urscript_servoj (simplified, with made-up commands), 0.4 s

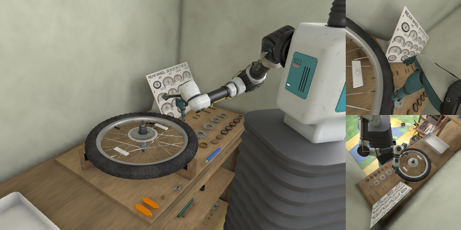R joints -27 49 117 -2 -107 107, 229 -535 942, -14 -22 -97, -3 -97 22, 96, tips 15 -11 124, 24 104 125, 7 105 125, -10 40 66, -21 39 59. Torso joints 444. Base. Camera 561 524 1477, -24 -86 -45, -97 24 4
servoj([-0.4716, 0.8580, 2.0487, -0.0302, -1.8714, 1.8589])
rq_move(0)
set_thumb([0.015, -0.011, 0.124])
set_index([0.024, 0.104, 0.125])
set_middle([0.007, 0.105, 0.125])
set_ring([-0.010, 0.040, 0.066])
set_little([-0.021, 0.039, 0.059])
set_torso([0.444])
set_base([0.000, 0.000, 0.0000])

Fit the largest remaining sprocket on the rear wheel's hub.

servoj([-0.7986, 1.0322, 2.0148, 0.1878, -1.6879, 2.3482])
set_little([-0.022, 0.039, 0.059])
